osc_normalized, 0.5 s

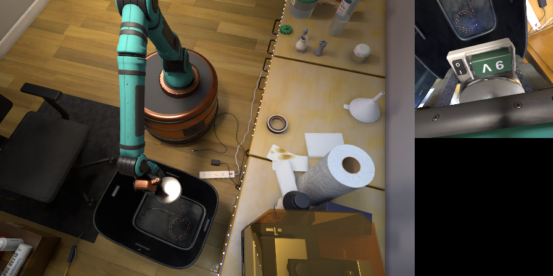R 229 -703 667, 18 -3 -98, 20 98 1, 83. Camera 553 -874 1707, -15 39 -91, 96 29 -4

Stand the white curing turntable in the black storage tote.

[-0.320, -0.430, -0.545, -0.010, 0.001, 0.049, -0.34]
